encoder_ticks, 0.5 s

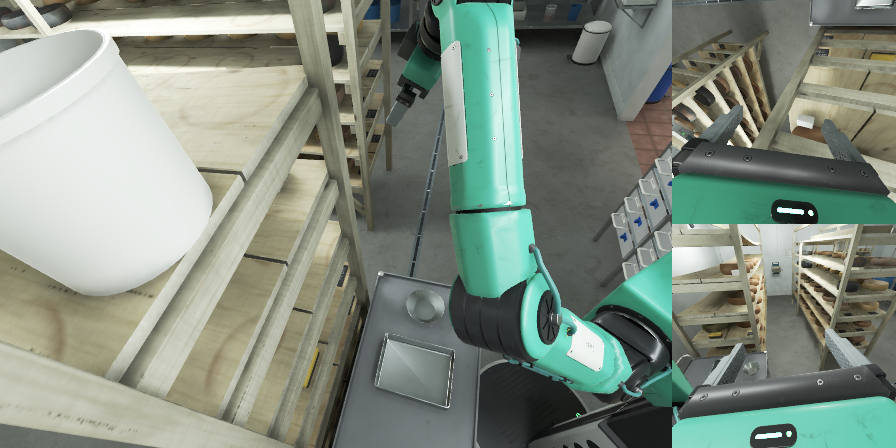R joints 40 66 52 140 -61 90 21, 268 -326 1663, 76 62 -19, 65 -75 16, 110. L joints 164 38 -121 65 -61 102 -124, 531 365 1870, 53 2 -85, -48 83 -28, 110. Torso joints 925. Camera 96 680 2190, 60 -18 -78, -45 -88 -14
2500,2804,2640,3642,1352,3069,2291,110,3912,2475,675,2789,1358,3206,632,110,925

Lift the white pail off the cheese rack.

2500,2805,2640,3642,1353,3069,2291,110,3904,2538,770,2790,1162,3168,771,110,925
